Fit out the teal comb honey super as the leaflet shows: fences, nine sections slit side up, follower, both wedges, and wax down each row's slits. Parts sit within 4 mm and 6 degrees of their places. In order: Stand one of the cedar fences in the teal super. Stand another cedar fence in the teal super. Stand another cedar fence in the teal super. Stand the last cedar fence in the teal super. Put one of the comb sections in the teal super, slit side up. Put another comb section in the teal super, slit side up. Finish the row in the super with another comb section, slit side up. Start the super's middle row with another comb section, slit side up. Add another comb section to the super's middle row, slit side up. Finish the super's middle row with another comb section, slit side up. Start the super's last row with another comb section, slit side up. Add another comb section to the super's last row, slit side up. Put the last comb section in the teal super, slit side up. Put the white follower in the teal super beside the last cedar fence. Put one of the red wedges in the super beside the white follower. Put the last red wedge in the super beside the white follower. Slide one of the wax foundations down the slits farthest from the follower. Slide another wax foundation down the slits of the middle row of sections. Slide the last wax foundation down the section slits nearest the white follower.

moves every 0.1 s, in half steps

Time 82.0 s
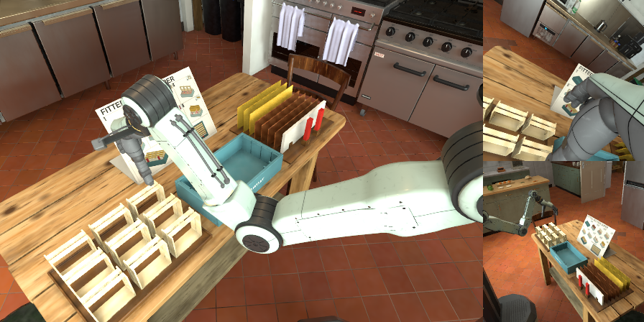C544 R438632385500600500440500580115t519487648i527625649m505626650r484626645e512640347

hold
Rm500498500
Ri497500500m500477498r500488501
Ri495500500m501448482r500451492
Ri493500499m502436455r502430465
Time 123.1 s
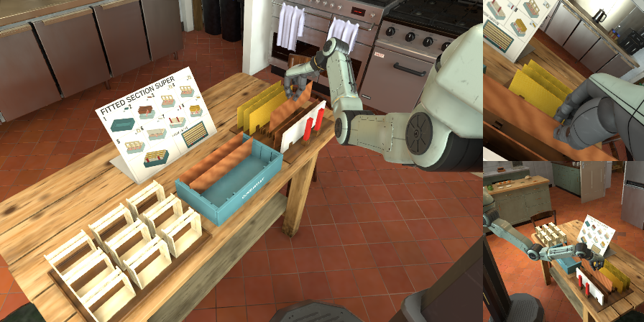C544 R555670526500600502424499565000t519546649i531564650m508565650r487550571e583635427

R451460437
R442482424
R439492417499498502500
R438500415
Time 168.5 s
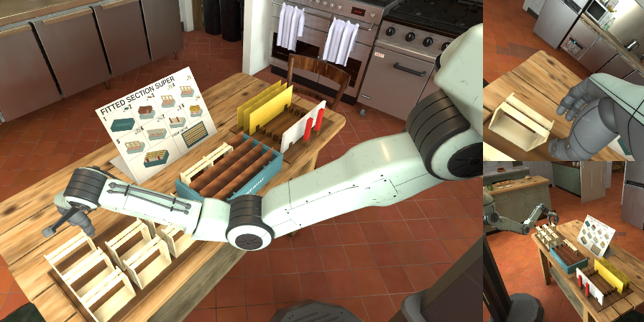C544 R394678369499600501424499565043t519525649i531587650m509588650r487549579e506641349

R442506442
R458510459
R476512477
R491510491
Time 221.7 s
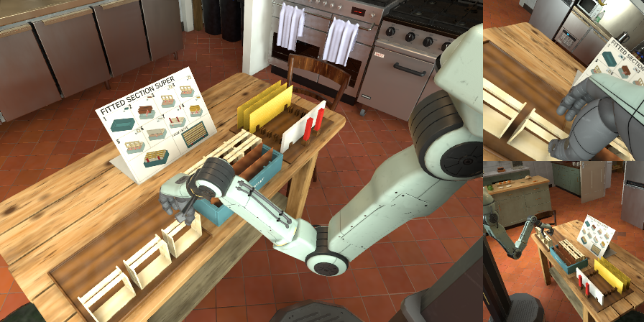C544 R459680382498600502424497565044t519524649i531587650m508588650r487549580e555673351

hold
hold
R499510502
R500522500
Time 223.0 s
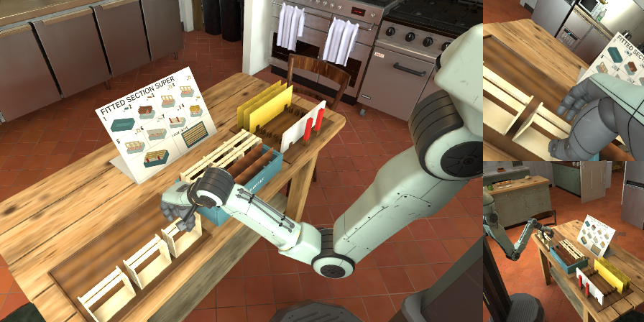C544 R459687382498600501424497565044t519524649i531587650m508588650r487549580e559674350

Rt500505500i500495500m500493500
Rt500505500i500494500m500495500
Rt500504500i500494500m500495500
Rt500504500i500495500m500495500
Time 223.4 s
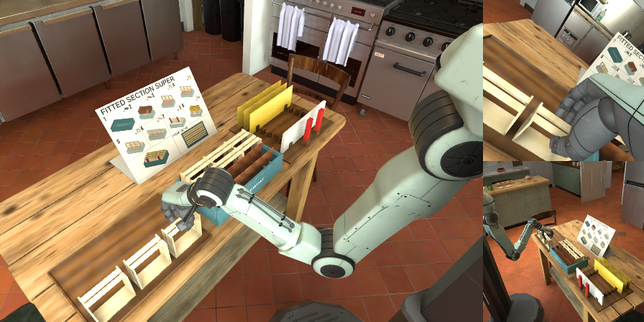C544 R459687382498600501424497565031t519530649i531580650m508581650r487549580e559674350

Rt500504500
Rt500501500m500499500
Rt500505499i499497499m500499499r500500498
Rt501506499m500498499r500500496
Rt501508498i500495499m500496499
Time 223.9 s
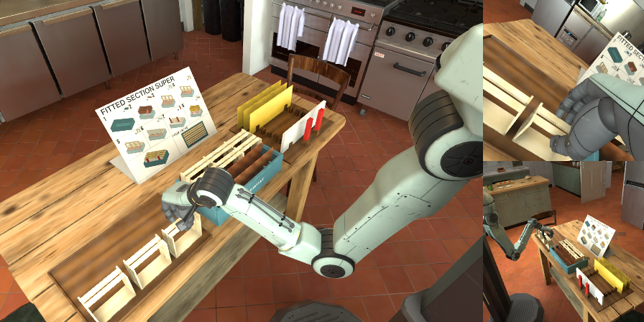C544 R459687382498600501424497565029t519531649i531579650m508579650r487549579e559674350

Rr500500496
Rr500500497
Rr500500497
Ri499496499r500501497
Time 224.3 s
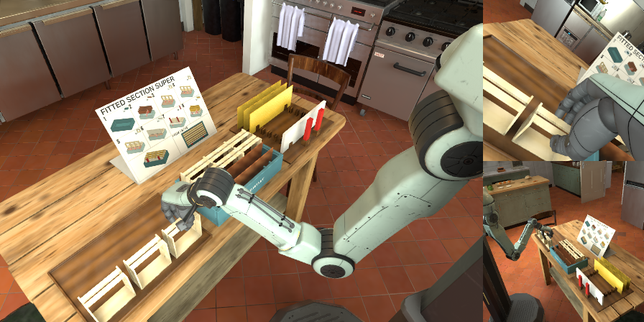C544 R459687382498600501424497565028t520531649i531578650m509579650r487549573e559674350

hold
R500492500r500501497
R500478500
R500456500
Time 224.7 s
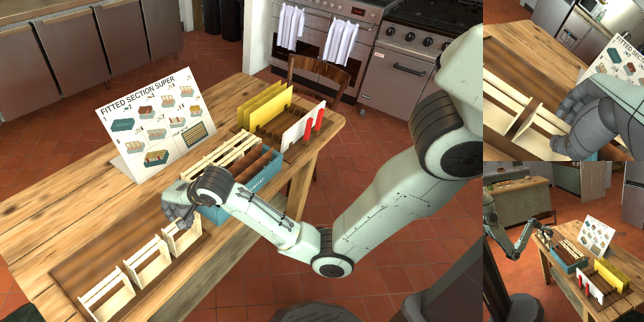C544 R459685382498600501424497565028t520531649i531578650m509579650r487550570e558673350

R500434500
R504416504
R510406512502500501500
R522412531504500502500
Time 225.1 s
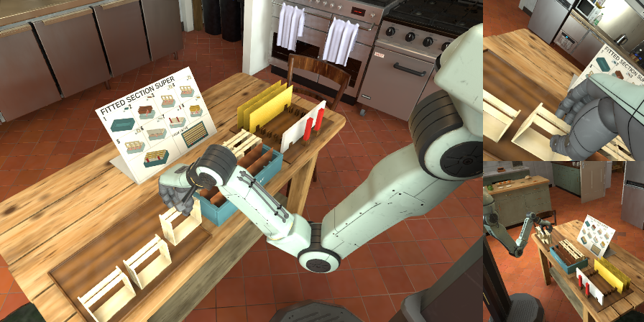C544 R460668383497600502424496565028t520531649i531578650m509579650r487550569e549670352

R542432555504500504500
R557456574506500505500
R564480582506500505500
R565494584506500505500
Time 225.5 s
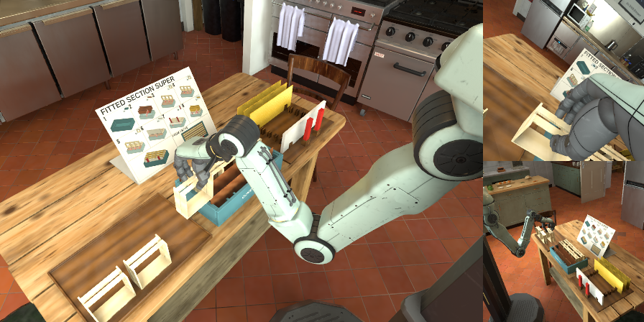C544 R471657398492600506424490564028t520531649i531578650m509579650r487550569e550670358

R562498585505500507500
R560502580504502504500
R555504573504502504500
R543508557
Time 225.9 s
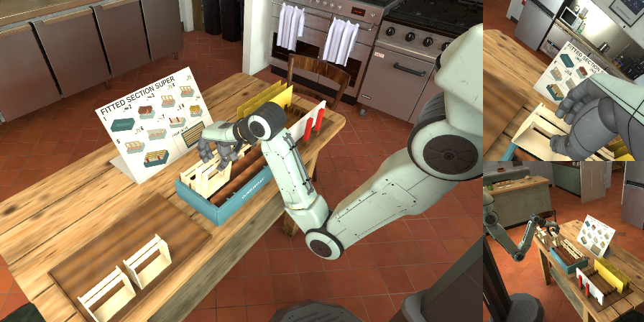C544 R482657414488599509425485564028t520531649i531578650m509579650r487550569e559672362

R527514536
R513514518
hold
hold
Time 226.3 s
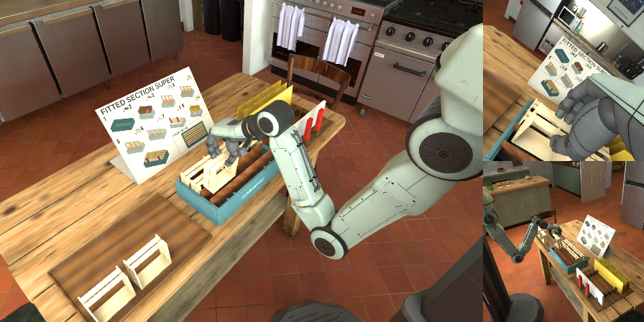C544 R487660421488599510425484564028t520531649i531578650m509579650r487550569e563673363

R500500500
hold
R498504499502500501500
R496510496505502503500
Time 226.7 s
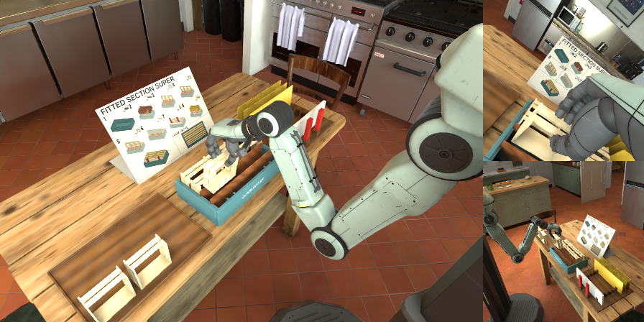C544 R487660421488599510425484564028t520531649i531578650m509579650r487550569e563673362

R496512496
R496512498501500503500
R496512503
R498512504
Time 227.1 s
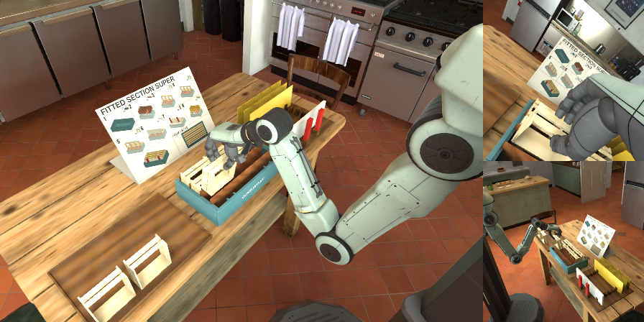C544 R486663420486598512426482564028t520531649i531578650m509579650r487550569e565674359

R503508499
R504504496
R505502494
R507502495
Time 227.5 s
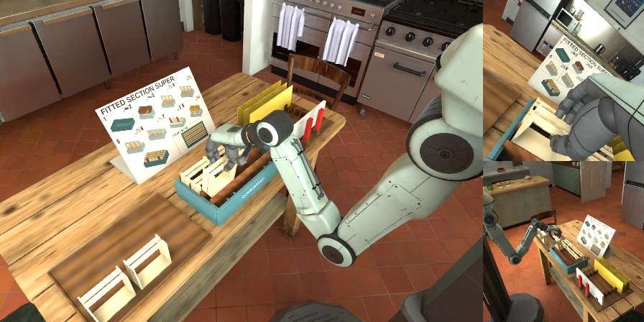C544 R487664420486598512426481564028t520531649i531578650m509579650r487550569e567675358

R503502499499500497500
R496502504496500494500
R489506508493500492500
R488510510491500491500
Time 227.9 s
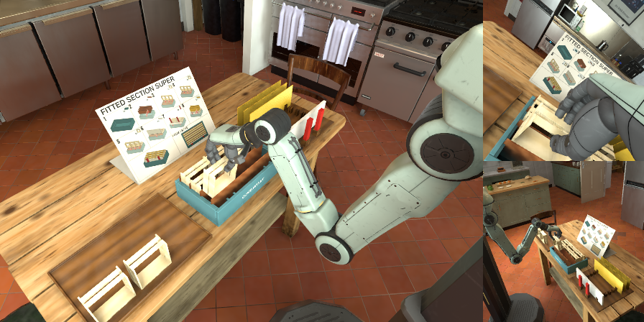C544 R486665420489599509425486565028t520531649i531578650m509579650r487550569e564674360

R492506507495500493500
R496502503
hold
hold
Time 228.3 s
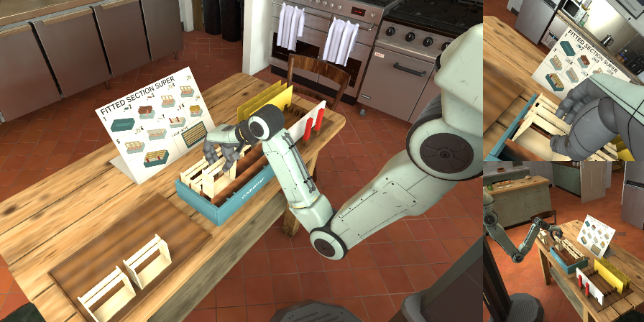C544 R485666421493600507425490565028t520531649i531578650m509579650r487550569e562673362

R492508507496500496500
R487516513491500491500
R490522511493500492500
R496528503
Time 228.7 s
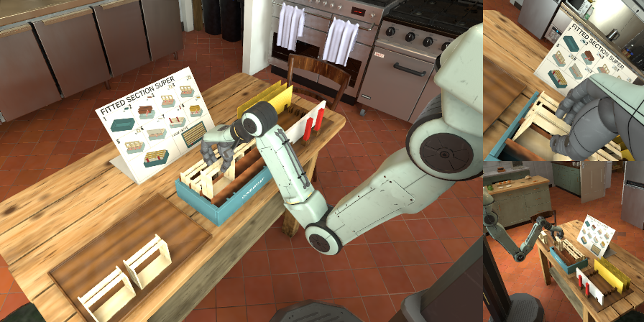C544 R484669423497600502425496565028t520531649i531578650m509579650r487550569e559672365

R499542497
R500550496
R499546497
R498540499
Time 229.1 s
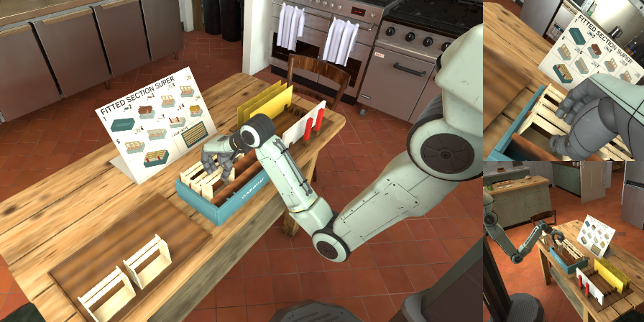C544 R483679422498600502424497565028t520531649i531578650m509579650r487550569e564674361

R499532497
R501526498
R500516500
R500508500
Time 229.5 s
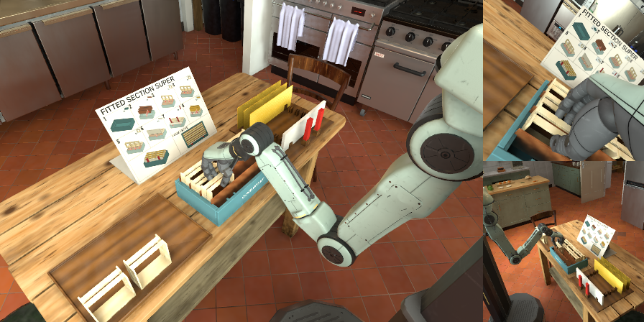C544 R483685422498600502424497565028t520531649i531578650m509579650r487550569e566674358

R500504500
hold
hold
hold
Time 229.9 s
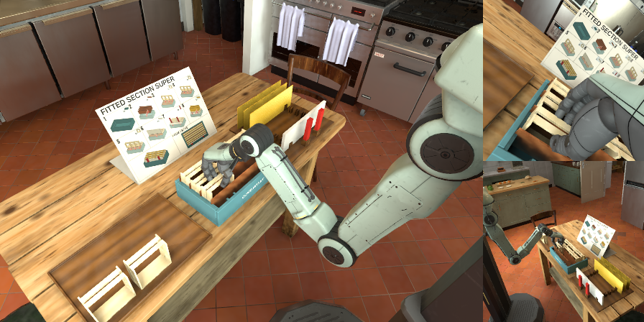C544 R483685422497600503425496565028t520531649i531578650m509579650r487550569e567675358

R501500498t500503499i500498499m500498499
R504500497t501500500i500499500m500499500
Rt500499500i500501500m500501500
hold
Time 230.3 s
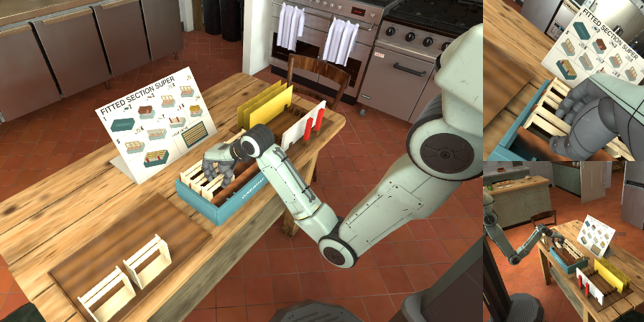C544 R484686422497600503425496565030t520530649i531579650m509579650r487550569e567675358

Rt500499500i500502500m500502500
Rm500502500
Rt500496500i500505500m500505500r500500501
R500498500t500499500i500502500m500502500r500499505
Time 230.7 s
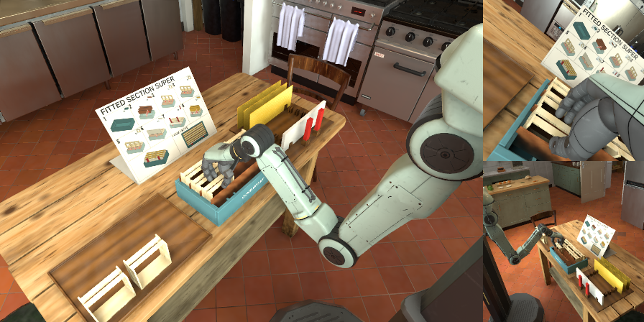C544 R484685422497600503425496565036t520528649i531583650m509583650r487550570e567675358

R498486499t500497500i500505500m500504500r500499507
R496474496t500496500i500505500m499504500r500499507
R483466476t500497500r500500505
R468468452r500500503
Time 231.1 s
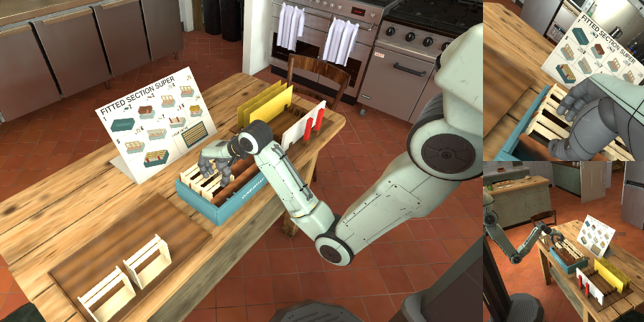C544 R482681420497600503425496566043t519524649i531587650m508587650r487549578e565674359

R451478433
R442488419r500500501
R440496414
R438500415498498499500
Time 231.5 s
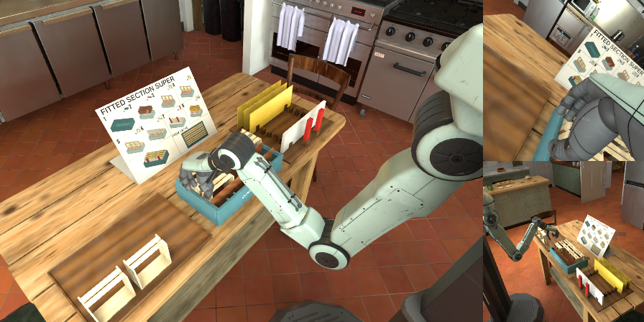C544 R469678401498600503425496566044t519524649i531588650m508588650r487549579e559673356

R438500415
R440500416
R440500414
R439500413
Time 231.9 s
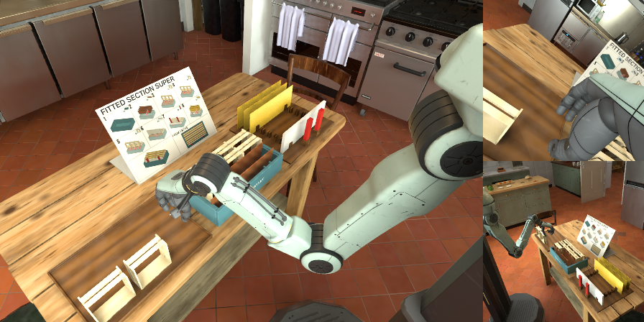C544 R455678382498600503424497565044t519524649i531588650m508588650r487549580e552671351

R440500416
R440500416497498501500
R445504423
R454508432
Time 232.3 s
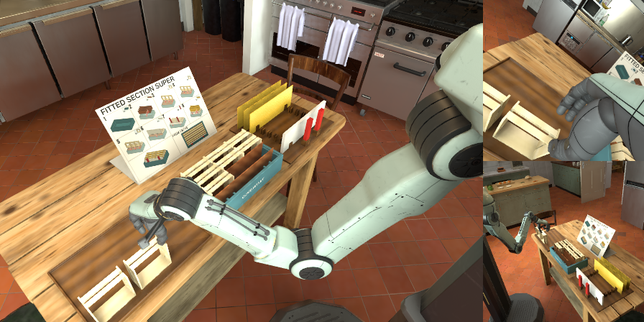C544 R442678364499600502424498565044t519524649i531588650m508588650r487549580e543668346

R466512452
R479514471
R491510487
hold
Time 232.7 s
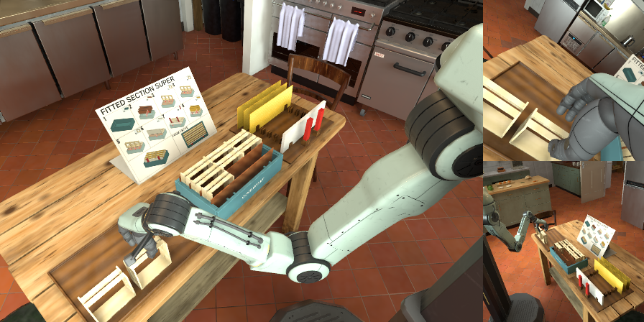C544 R438681358498600502424498565044t520524649i531588650m508588650r487549580e540667343

hold
hold
R500510500
R500522500
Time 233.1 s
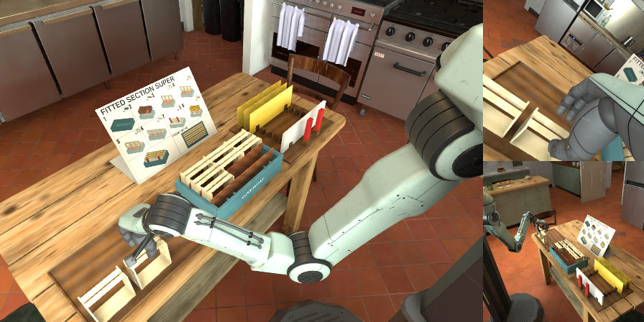C544 R438682358498600501424498565044t520524649i531588650m508588650r487549580e540667343

R502526501
R502524501
R500518500
R500510500
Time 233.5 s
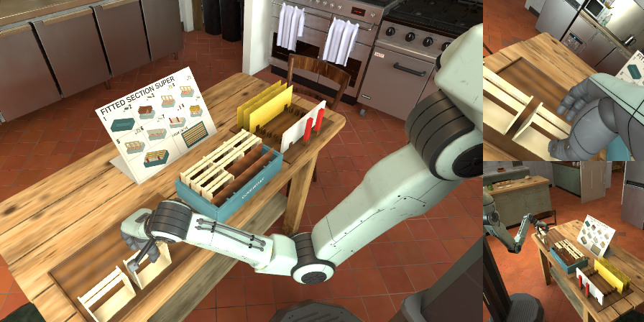C544 R438687358498600501424498565044t520524649i531588650m508588650r487549580e542668343

R500504500
hold
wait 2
Rt500504500i500495500m500496500
Rt500507500i500494500m500494500
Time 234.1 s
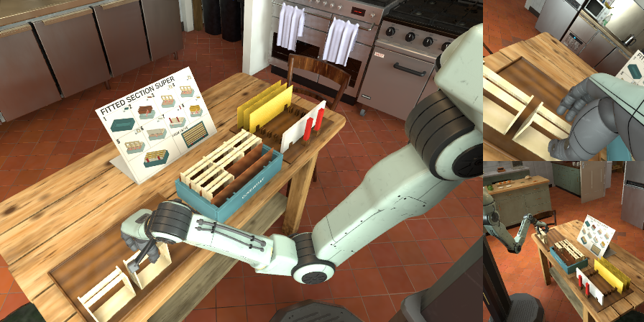C544 R438687358498600501424498565043t520525649i531587650m508587650r487549580e543668343

Rt500506500i500494500
Rt500504500i500494500m500494500
Rt500503500
Rt500504500
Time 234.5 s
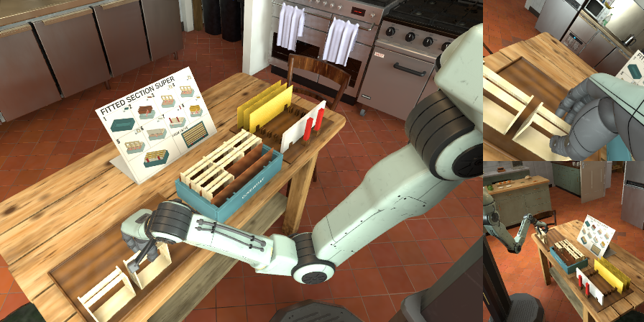C544 R438687358498600501424498565030t520531649i531580650m508580650r487549580e543668343

Rt500502499i499498499m500499499
Rt500506499i499496499m500497499r500500497
Rr500500496
Rt500507499m500496499
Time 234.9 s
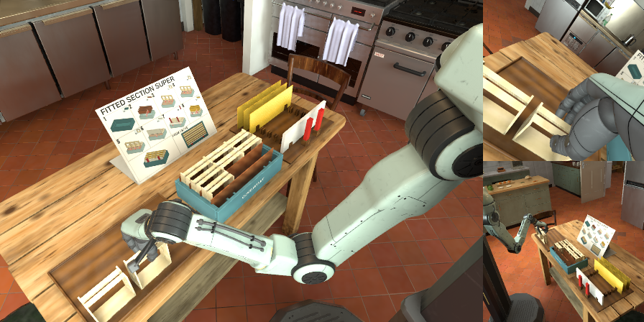C544 R438687358498600501424498565028t519531649i531579650m508579650r487549578e543668343

Ri500496499r500500497
Rr500500497
Rr500500497
R500492500r500500497
